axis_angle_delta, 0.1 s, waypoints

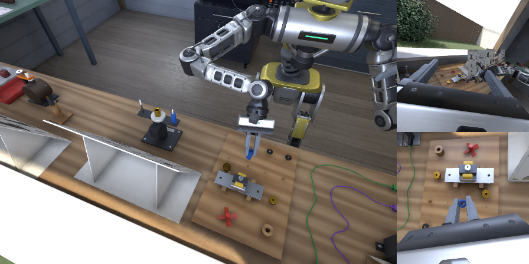R 499 -131 103, 55 9 -83, 16 -99 0, 16. L 404 177 364, 66 -75 -7, -74 -66 10, 110. Base. Camera 952 -175 716, -61 -19 -77, -30 95 0

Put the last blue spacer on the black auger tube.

right position: -0.2 -2.1 4.6; rotation: 0.04 0.12 -0.99 4.0; gripper: 0.0
left position: 0.0 0.0 0.0
base: 0.0 0.0 0.0
